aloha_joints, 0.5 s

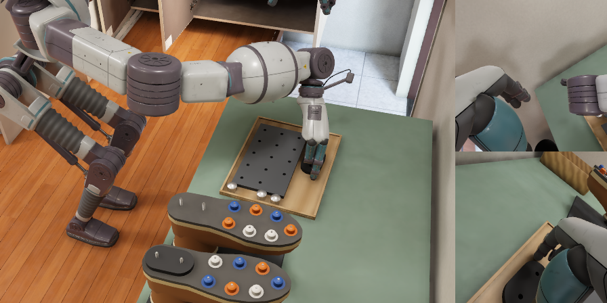R joints -46 147 72 85 70 -101 130, 865 -251 27, 0 0 -100, 17 -99 0, 67, tips 21 -1 153, 21 118 155, 9 54 93. L joints 142 27 -76 100 72 -97 70, 760 -24 346, 0 0 -100, -100 0 0, 119, tips 22 14 152, 30 -130 154, 6 -130 154. Torso joints 271. Base. Camera 922 -1332 1052, -19 70 -69, 97 26 0
[2.479, 0.472, -1.325, 1.754, 1.254, -1.695, 1.221, 1.00, 0.022, 0.014, 0.152, 0.030, -0.130, 0.154, 0.006, -0.130, 0.154, -0.797, 2.559, 1.257, 1.482, 1.215, -1.765, 2.277, 0.56, 0.021, -0.001, 0.153, 0.021, 0.118, 0.155, 0.009, 0.054, 0.093, 0.271, 0.000, 0.000, 0.000]

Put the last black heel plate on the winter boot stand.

[2.478, 0.472, -1.325, 1.753, 1.253, -1.695, 1.221, 1.00, 0.022, 0.014, 0.152, 0.030, -0.130, 0.154, 0.006, -0.130, 0.154, -0.798, 2.559, 1.256, 1.483, 1.214, -1.763, 2.278, 0.38, 0.022, 0.004, 0.153, 0.022, 0.109, 0.154, 0.009, 0.054, 0.093, 0.271, 0.000, 0.000, 0.000]
